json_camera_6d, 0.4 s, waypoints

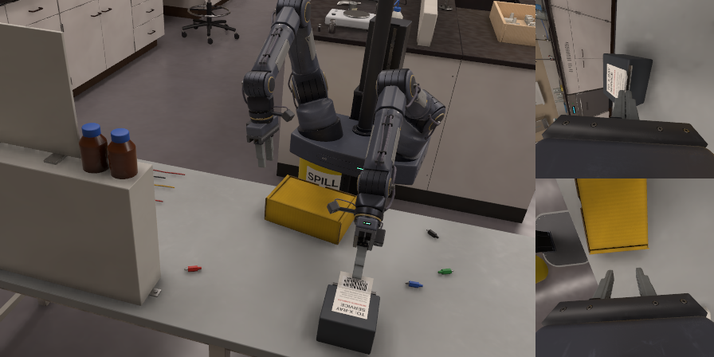R -6 -54 1473, 8 90 44, -45 43 -78, 40. L 206 219 1172, -24 91 -32, 12 36 92, 0. Base. Camera 893, 5 -85 -53
{"right": {"position": [-0.006, -0.054, 1.473], "rotation": [0.888, 0.133, -0.439, -0.451, 0.426, -0.784], "gripper": 0.040}, "left": {"position": [0.206, 0.219, 1.172], "rotation": [-0.963, -0.185, 0.198, 0.121, 0.360, 0.925], "gripper": 0.000}, "base": [0.000, 0.000, 0.000]}

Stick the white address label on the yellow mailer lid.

{"right": {"position": [-0.005, -0.054, 1.473], "rotation": [0.888, 0.133, -0.440, -0.451, 0.426, -0.784], "gripper": 0.040}, "left": {"position": [0.207, 0.162, 1.120], "rotation": [-0.963, -0.187, 0.195, 0.125, 0.329, 0.936], "gripper": 0.000}, "base": [0.000, 0.000, 0.000]}
